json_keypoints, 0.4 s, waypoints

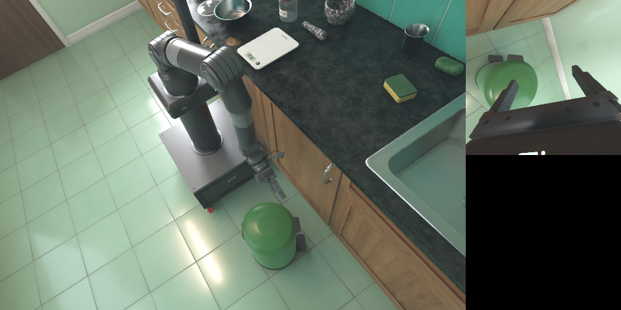R 633 83 589, 76 4 -65, 65 -9 75, 110. Camera 1086 -159 1722, -53 14 -83, 51 84 -19
{"arm": {"points": [541.7, 78.9, 667.2, 590.6, 89.1, 540.1, 675.1, 77.2, 638.2]}}

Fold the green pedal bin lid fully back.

{"arm": {"points": [526.9, 127.7, 526.2, 573.6, 139.4, 398.5, 659.8, 134.3, 495.6]}}
